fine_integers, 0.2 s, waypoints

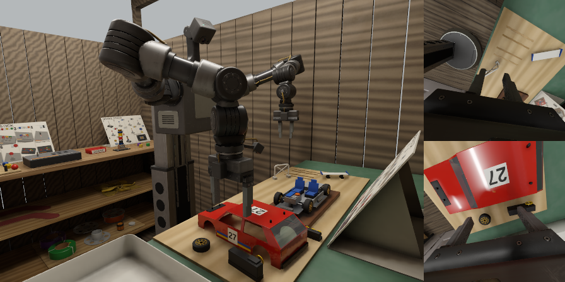R 486 -415 964, 1 0 -100, 97 -24 0, 97. L 397 250 1046, 0 0 -100, 100 10 0, 38. Base. Camera 787 -906 1215, -57 80 -16, 82 58 -3
48642,-41497,96406,24775,19295,92,9704,39713,24950,104585,-21075,-23276,-78,3813,0,0,0

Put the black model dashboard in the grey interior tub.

48941,-41808,96386,24777,19297,92,9704,39722,24922,104587,-21074,-23275,-79,3813,-5,0,4
